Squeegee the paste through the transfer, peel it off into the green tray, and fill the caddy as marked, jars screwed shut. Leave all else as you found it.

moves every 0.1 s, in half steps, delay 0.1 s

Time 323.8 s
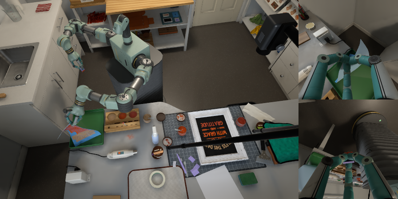C558 R338771504525594476594483530001t500492646i507501646m491507647e325727587 L357757368454567442411463528000t500507632i508501632m497494632e450715382

L516492458501520501500
L517498464500518500500
L516502474500516500500
L514516491501510499500
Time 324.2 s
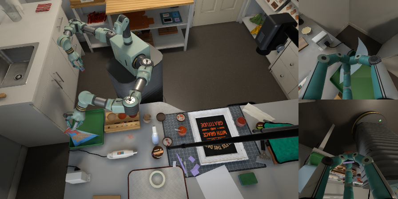C558 R338771504525594476594483530001t500492646i507501646m491507647e325727587 L359757361447567448415463538000t500507632i508501632m497494632e459718379

L513522504
L512528511503500497500
L512528511503500497500
L508520510
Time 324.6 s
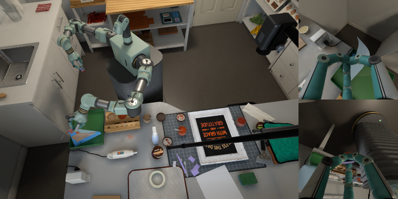C558 R338771504525594476594483530001t500492646i507501646m491507647e325727587 L361761361447569450416463540000t500507632i508501632m497494632e462721378

L506510505
hold
hold
hold
